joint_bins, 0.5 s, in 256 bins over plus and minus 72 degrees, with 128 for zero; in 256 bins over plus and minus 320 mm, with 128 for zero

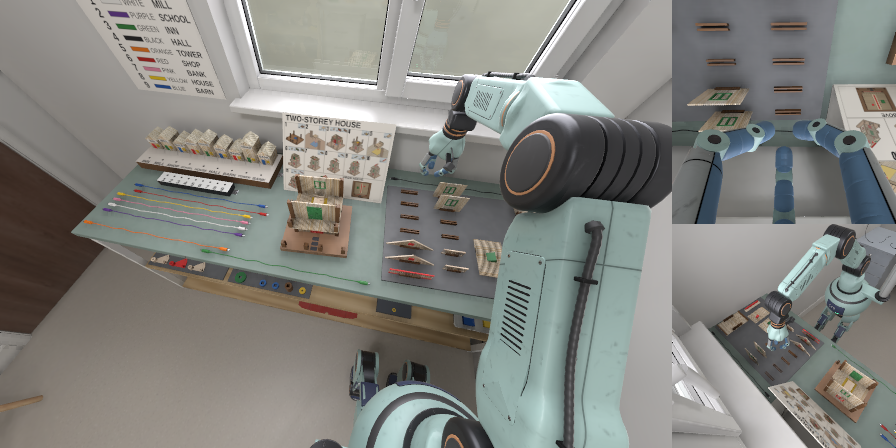R joints -3 39 64 0 62 -59, 632 33 967, 11 2 -99, 47 88 7, 22, tips 0 -19 146, 17 9 147, -17 10 147. Torso joints 244. Base. Camera 43 224 1478, 53 11 -84, 21 -98 0

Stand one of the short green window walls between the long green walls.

145 141 115 133 128 108 40 128 128 128 128 128 128 128 128 128 128 128 128 128
